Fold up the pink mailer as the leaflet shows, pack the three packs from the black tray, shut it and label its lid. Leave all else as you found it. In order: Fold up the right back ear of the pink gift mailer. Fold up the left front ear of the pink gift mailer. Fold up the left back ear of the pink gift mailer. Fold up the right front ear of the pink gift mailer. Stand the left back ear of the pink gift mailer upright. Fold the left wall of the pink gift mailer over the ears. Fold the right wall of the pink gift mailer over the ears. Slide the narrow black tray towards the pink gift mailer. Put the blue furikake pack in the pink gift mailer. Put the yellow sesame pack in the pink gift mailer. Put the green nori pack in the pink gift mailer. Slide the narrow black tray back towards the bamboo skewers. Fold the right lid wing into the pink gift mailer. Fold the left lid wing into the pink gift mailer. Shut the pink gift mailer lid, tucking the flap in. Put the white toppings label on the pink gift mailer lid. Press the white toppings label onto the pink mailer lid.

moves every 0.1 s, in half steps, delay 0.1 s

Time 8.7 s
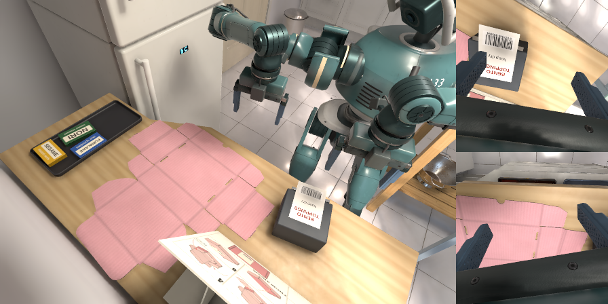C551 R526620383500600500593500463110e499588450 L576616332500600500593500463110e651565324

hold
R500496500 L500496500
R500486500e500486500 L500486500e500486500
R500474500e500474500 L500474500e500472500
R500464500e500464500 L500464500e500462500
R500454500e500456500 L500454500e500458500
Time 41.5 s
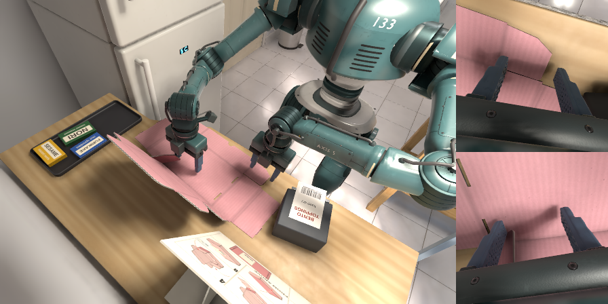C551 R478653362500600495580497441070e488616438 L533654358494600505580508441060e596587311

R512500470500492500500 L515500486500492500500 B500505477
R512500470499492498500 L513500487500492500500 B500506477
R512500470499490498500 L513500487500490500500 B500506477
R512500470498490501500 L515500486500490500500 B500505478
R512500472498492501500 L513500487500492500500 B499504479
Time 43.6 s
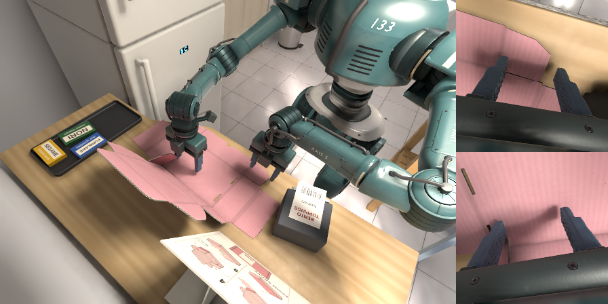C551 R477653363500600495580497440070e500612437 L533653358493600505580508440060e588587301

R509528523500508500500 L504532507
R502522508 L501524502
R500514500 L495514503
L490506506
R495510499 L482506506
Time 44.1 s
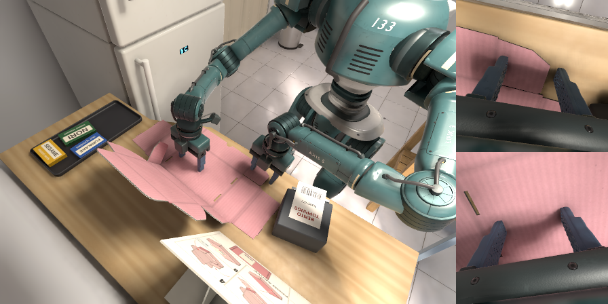C551 R479657367499600495577498436071e501616441 L533659359494600505577508436061e587590302

R487510498 L477506504
R480510498 L473506502
R480510498 L474504499
R486510499 L480506498
hold
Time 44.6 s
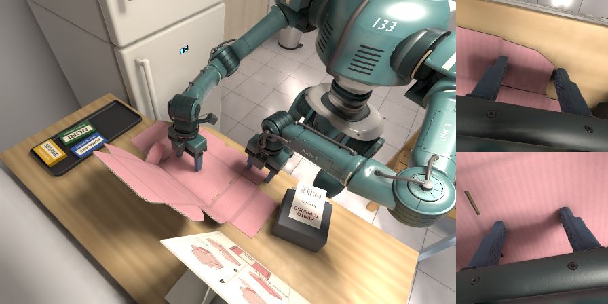C551 R477657366499600495577498436070e501615440 L530659360495600505577507436061e584591304

hold
R497520499 L493504500
R500530500 L497504502
L494504506
R500532500 L490504511
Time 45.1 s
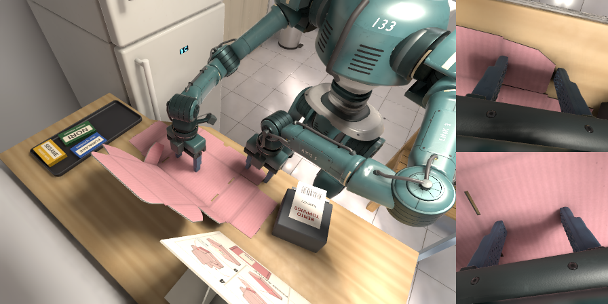C551 R476657366499600495577498436070e500615440 L530659360494600504577508436061e584591304

L489502509
L491498505
L493492504
L493484504
L491474505504500502500
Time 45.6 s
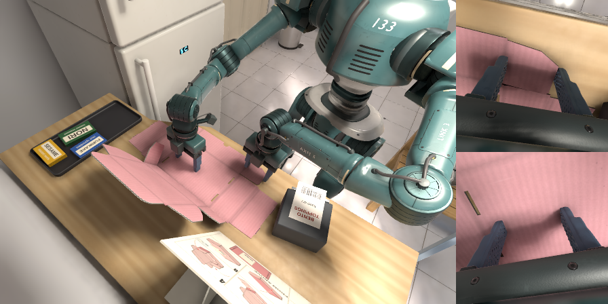C551 R476657366499600495577498436070e500615440 L529658361494600504577507436061e583591305

L490468506506500506500
L487464510507500508500
L482464513508500509500e501482495
L479464515511500510500
L477468516511500510500
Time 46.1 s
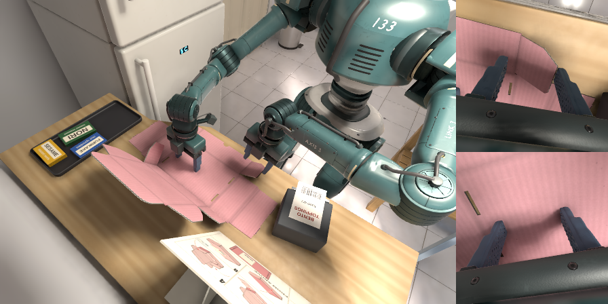C551 R476657366499600495577498436070e500614440 L527649363488599508576515437061e584587303

L484482512
L491494505504500502500
hold
hold
hold
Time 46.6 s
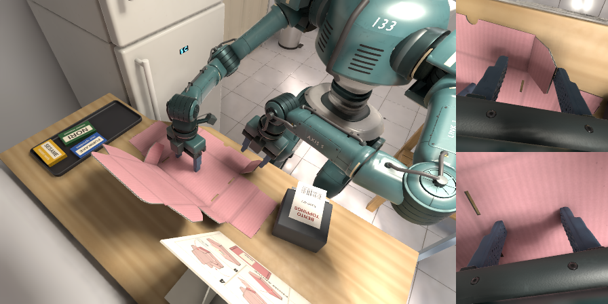C551 R476657366499600495577498436070e501614440 L525646365484598513575520437060e584586303

hold
L494504497
hold
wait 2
L515500482507500508500
L534502466514500515500
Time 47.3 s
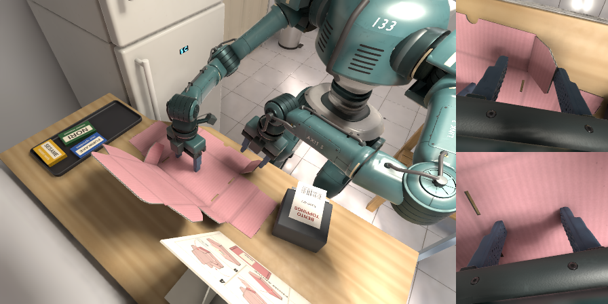C551 R476657366499600495577498436070e501614440 L525646365484598513575521437060e584586303

L535526465517500520500
L523550475518500522500
L507546491518500522500
L491528505517500520494
L474508515518500519500
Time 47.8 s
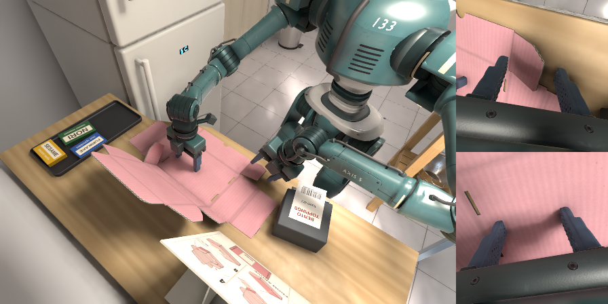C551 R476657366499600495577498436070e501614440 L531653359465589528569545443060e606593296

L467496522518500519486
L465494523514500515500e491510505
L466498525509500511481
L477508528
L490516527503500501483
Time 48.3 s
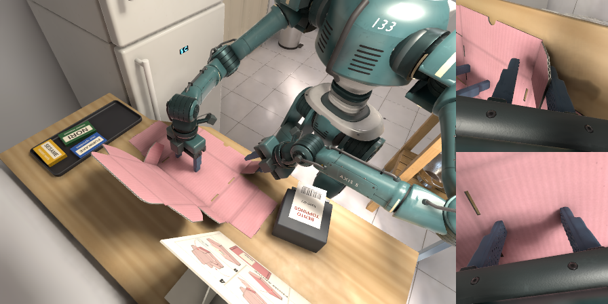C551 R476657366499600495577498436070e500615440 L524653366453579538561561449029e607597297

L501518518
L502514511503496498500
L491494501515468489500
L480472489529436483496
L475470482542424485500e521528508
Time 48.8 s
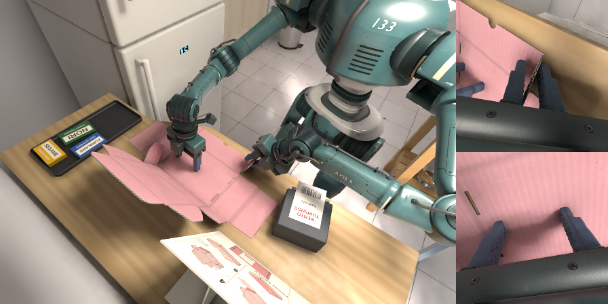C551 R476657366499600495577498436070e500615440 L524654369451580536572560465015e606602299

R503532501 L472472480549422489496e528530509
L470476476556422488500e530532512
L466480474558426484493e526530513
L466486474560430479500
L466490474561432473500e514546529
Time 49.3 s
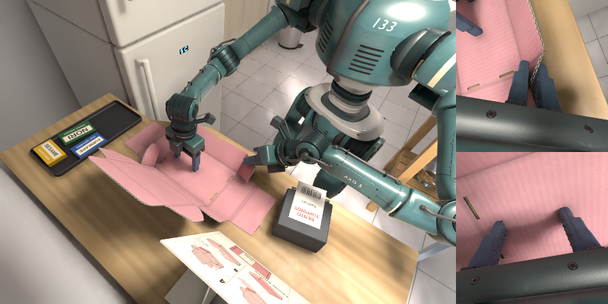C551 R475657366498600494577498436069e500614440 L521649364442574535579541545010e613609301

L462496471561436466500e507560540
L462500471565444460500e491544533
L464508470568460453500
L466514466572476449500
L470522469575486446500
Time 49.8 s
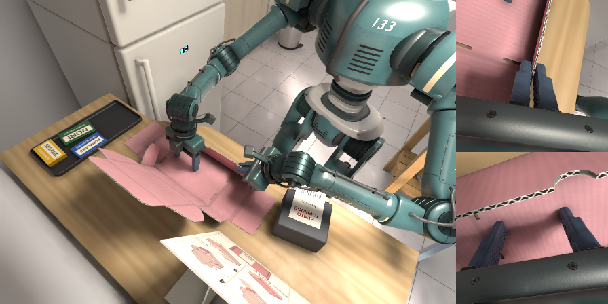C551 R475657366498600494577498436069e500614440 L514648357453570553550472582007e613618307

L475522473571490451500e445506521
L483514482546494468500
hold
L491504493502496499500
hold
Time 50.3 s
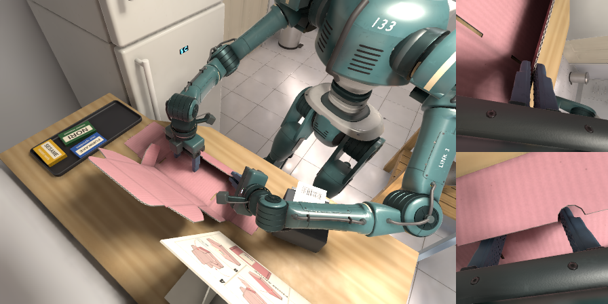C551 R475657366498600494577498436069e500614440 L510651353469555578532429563006e603619311

hold
L494502494
L495502496493498504524
L496502505465504523500
L501498518436512545525
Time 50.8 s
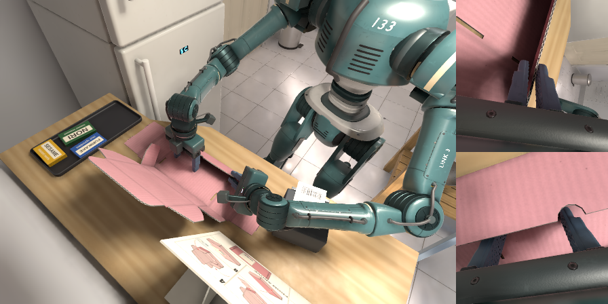C551 R475657366498600494577498436069e500614440 L510651353466557575534434566016e603619311

L516494519420522554500
L526496508418526546521
L522502490438518518500
L513508474462508490519
L497512460475502477500
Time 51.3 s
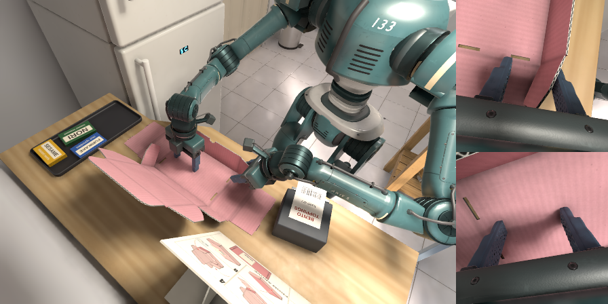C551 R475657366498600494577498436069e500614440 L515651355454581537561499579054e610614305

L481508456481500476519
L463504461487502482500
L450500469490504487517
L441498483494504494500
L436496498499504498509
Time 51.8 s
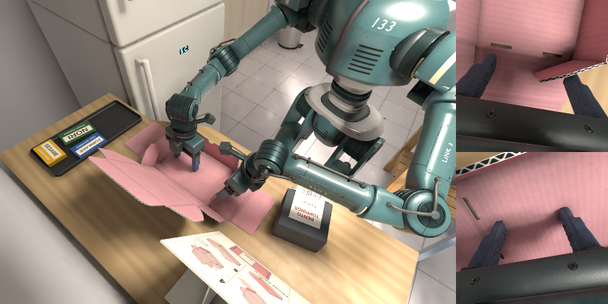C551 R475657366498600494577498436069e500614440 L507651345469592525563500577090e597609306

L445498514504504502500
L456500519504502507500e470496516
L475502512503502505500
L490502503
hold
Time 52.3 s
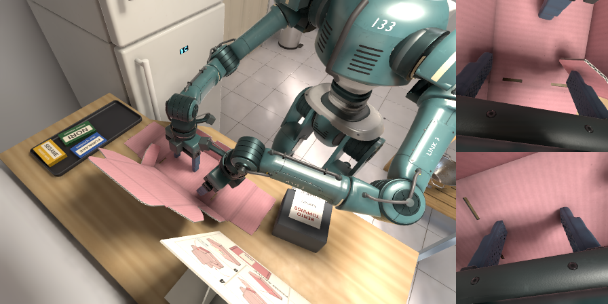C551 R475657366498600494577498436069e500615440 L496651348468590528566500575096e586608311

hold
hold
hold
L499504498
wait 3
L536496479490496487504
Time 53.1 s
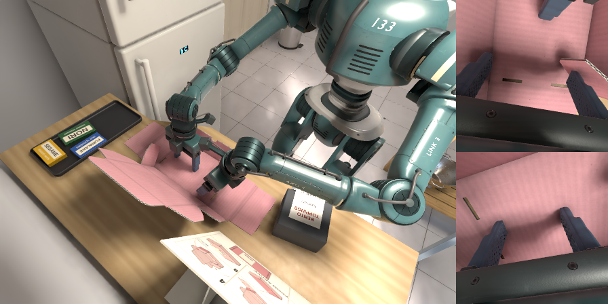C551 R475657366498600494577498436069e500615440 L496651348467590528566500575096e586608311

L572486457480496477514
L570468445476496470500
L548460439475496469500
L502472429481496476500
L469494423488498484500
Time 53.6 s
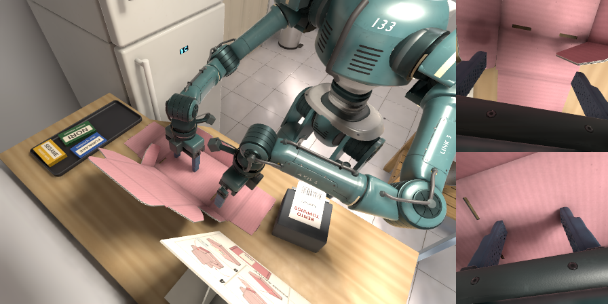C551 R475657366498600494577498436069e500615440 L510644336487599509563501578110e588601306

L469520447495502491500
L487540478498504497500
L499548494500506500500e502510503
L504544502
L518528522502504503500
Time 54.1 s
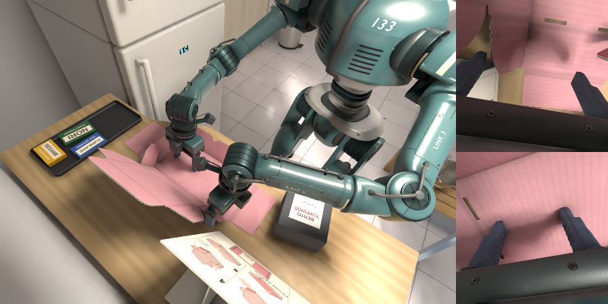C551 R475657366498600494577498436069e500614440 L505651327493600506565500576110e583599308

L529512546506504506500
L531502556507504508500
L521500560511500510484
L498494552515490517500
L477490539519480521478
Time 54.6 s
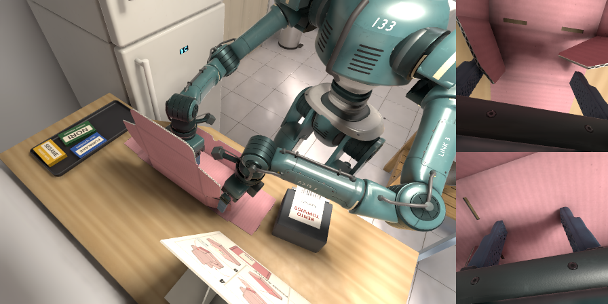C551 R475657366498600494577498436069e500614440 L512653339484598512565501576102e590604307

L468494528519486521500
L466502525518496522494
L461514525516500523500e509520507
L458522527516500523500
L458526527514500520500
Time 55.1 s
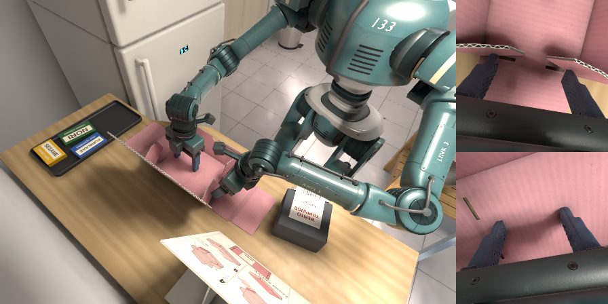C551 R475657366498600494577498436069e500615440 L503653348463589526558501581082e594610308

L461524525511500515510
L467520522509502511500
L474516515505500509516
L486516508503500505500
L494516501
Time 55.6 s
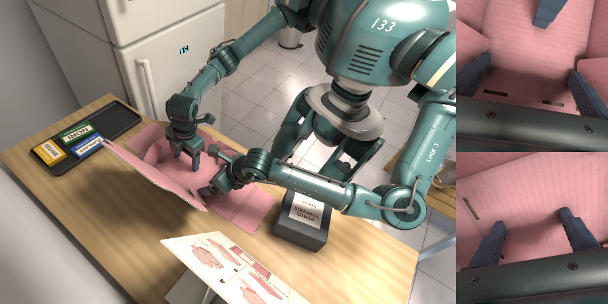C551 R475657366498600494577498436069e500615440 L495658354453582533559501581100e593615313

L497516499
hold
hold
R509498504501502497511
R508466509502504496531
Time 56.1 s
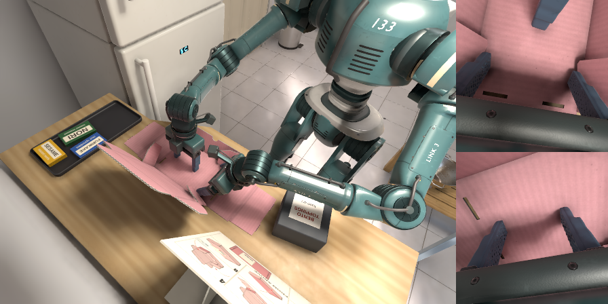C551 R475657366498600494577498436070e500615440 L495658354453581535559500581100e593616313

R490446518500514496500
R477446525499528494500
R471456529501548490500
R471460529502564487500e477470516
R469464534504572486500e465454532
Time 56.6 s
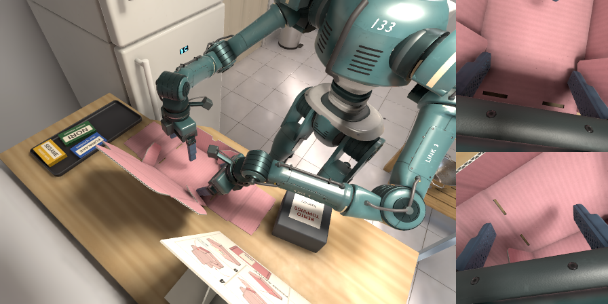C551 R472645373504600494556493417100e498612442 L495658354453581535559500581100e593616313

R463468540504574486500e462448541
R463476543504574486500e473464541
R464482545504574486500e482476541
R468488549502574487500e488486547
R471494554502574487500e494498550
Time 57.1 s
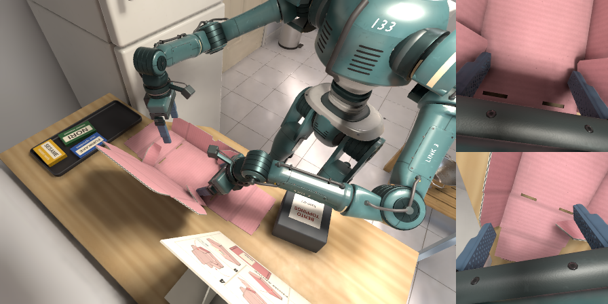C551 R463637384513599492488493401100e490602452 L495658354453581535559500581100e593616313

R483508554501572486500e503514552
R494526550502568487500
R499560533504544495500
R498584508506514503500
R485564479
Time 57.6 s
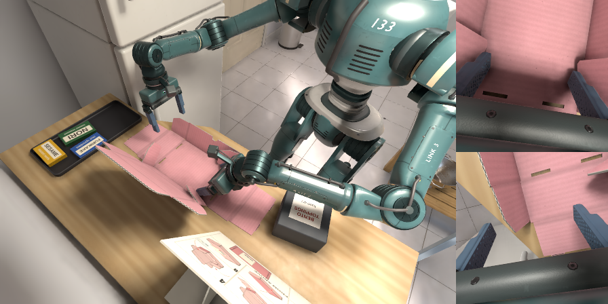C551 R460645396516598485438499421100e491606466 L495658354453581535559500581100e593616313

R473528458
R469506451
R474500452500498500497
R482500457500496500500
R489500465499494503500
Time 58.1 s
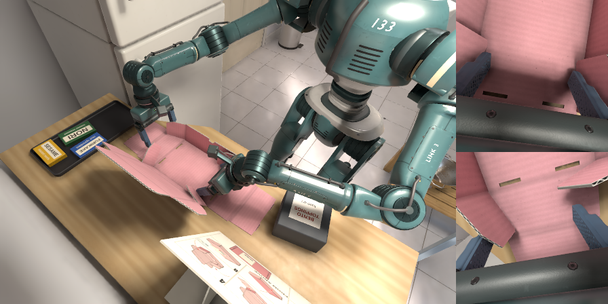C551 R454651385516598487439499421098e491605453 L495658354453581535559500581100e593616313

R492500479
R496500493500498500500
hold
hold
R499502498
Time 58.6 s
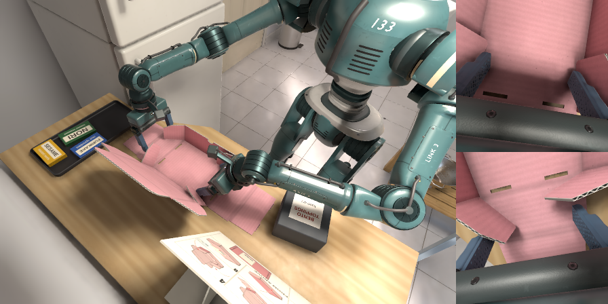C551 R453651381516598487442499419098e491603447 L494658354452581535559500581100e593616313

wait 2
R507498489500500500494
R517496481500500500486
R527500475
R533508474500500500496
R537520472
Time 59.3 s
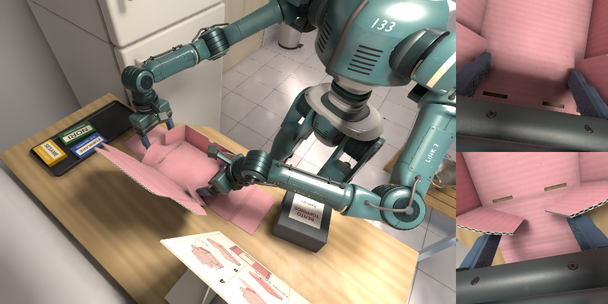C551 R456650378515598487442499419084e492604446 L494658354452581535559500581100e593616313

R538526471499500498506
R540526469
R540526469500500500516
R534518475e508510493
R524510481500500500512
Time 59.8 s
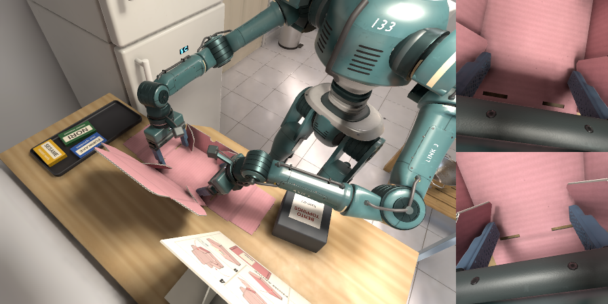C551 R467655370516598487442499419095e495609443 L494658354452581535559500581100e593616313

R512504488
R506500494
R501500497
hold
hold
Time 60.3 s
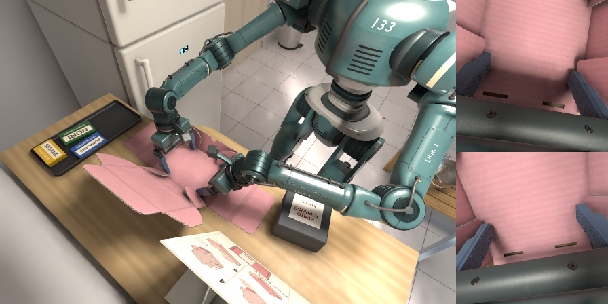C551 R471656368515598488442499419107e496609442 L494658354452581535559500581100e593616313

hold
hold
hold
R497502499
hold
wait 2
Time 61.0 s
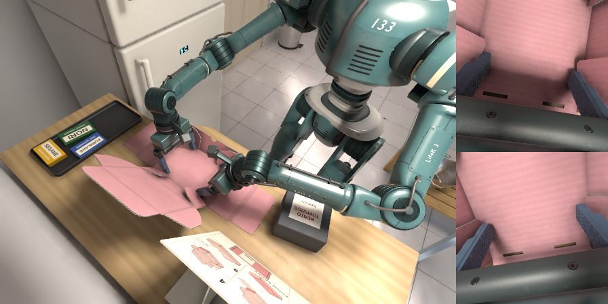C551 R471656368516598488442499419107e496609442 L494658354452581535559500581100e593616313

R466496525500500500490
R432486549
R418470558
R427456550499500498512
R446440530498500501500
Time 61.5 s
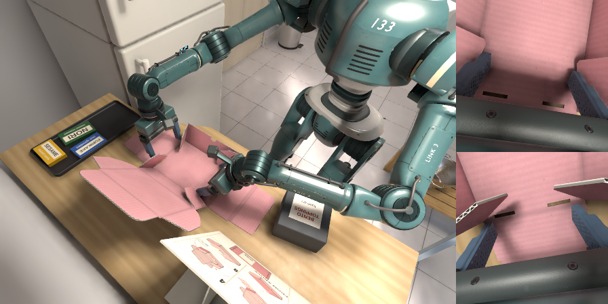C551 R457652377516598487442499419097e493605445 L494658354452581535559500581100e593616313

R468430509497500502500
R502436487
R525446476
R524470481
R508492493
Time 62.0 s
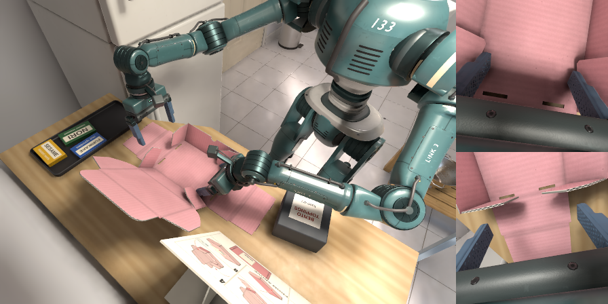C551 R455635377515598485442497418109e490598445 L494658354452581535559500581100e593616313

hold
R499502498
R501502495
R510512482498500501500e502502499
R519520470496500505500
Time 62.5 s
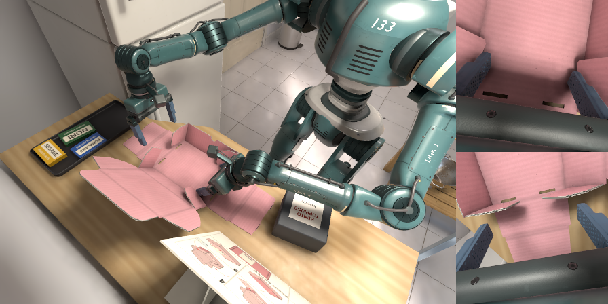C551 R456635376515598486442497419109e490598445 L494658354452581535559500581100e593616313

R515522477
R505522492498500501485
R501516502
R500512504500500500474 L505512497496500498490
R501514506500500500500 L525498479496500498490
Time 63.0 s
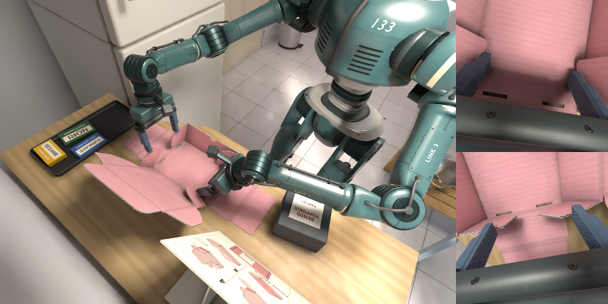C551 R459639372512598482442493419093e491601444 L494658354452581535559500581100e593616313

R503516510502502499479 L547482458495498496490
R505516509502500499500 L549470457496498498470
R504516507500500500483 L540474469497504499500
R502518508 L534480475487526498500e519470473
R502518508502500499484 L533480474476550498500
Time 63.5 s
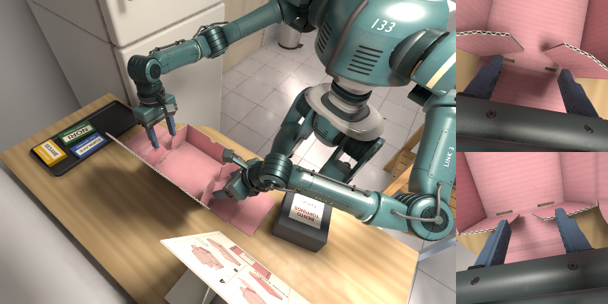C551 R460640373511598481442491419054e491603447 L505653345455583533561502579067e602613307

R502520508505500497500 L533480474471564498500
R501518506507500496486 L533484474470568497500
R503520505509500495500 L532484472468570498500
R503518505510500494500 L532486472468570498500
L531488470468568498500
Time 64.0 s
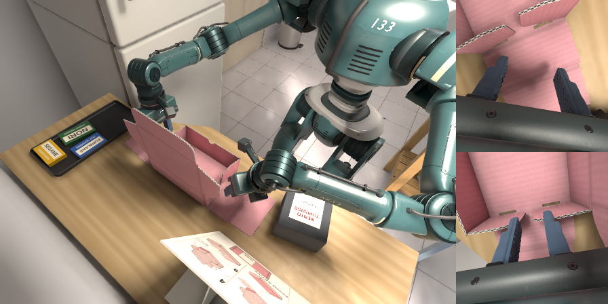C551 R461642374514598485442495419029e491603447 L515647338476592530595516526060e600603302

R499516503 L533492469467568496500
L533498469467570496500
L533506469468570498500e501474490
L529516471473562497500e506478490
L524526474477550497500
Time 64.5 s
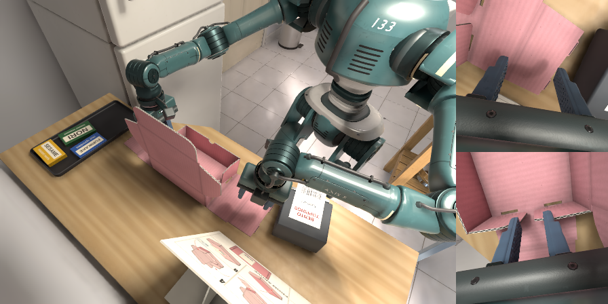C551 R461642374515598486442498418029e491602445 L524646330492599511590512458060e599596299

L515538482486530499500
L508544490
L504550495
L501550497
L500532500
